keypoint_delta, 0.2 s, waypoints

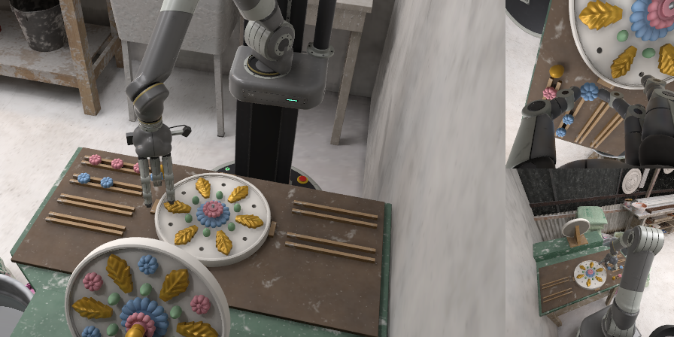R -220 1085 1060, 0 100 0, 22 0 -98, 29, tips 0 -28 176, 30 97 175, 0 24 178, -30 99 175. Camera 1959, 3 70 71, 100 -4 0

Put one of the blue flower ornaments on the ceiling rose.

R621499480507501486499501514t500507498i500497501m500489497r500499501
